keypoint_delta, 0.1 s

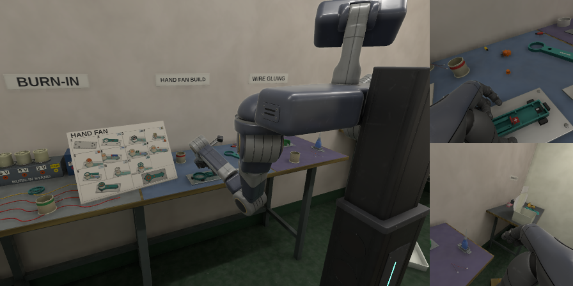R 638 201 1077, -8 85 52, 72 -31 62, 96, tips 15 -12 123, 21 106 124, 4 106 125, -13 107 122, -28 104 102. L -13 495 1026, 39 91 17, 39 0 -92, 40, tips 16 -10 124, 15 -85 125, 6 -44 68, -10 -41 60, -22 -40 54. Base. Camera 533, 0 32 95, 100 -1 0

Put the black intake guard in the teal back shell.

R501500500499500500499500500 L525483502501504494475499525t500513500i500488500m500500505r500501505l500500504 B500500500
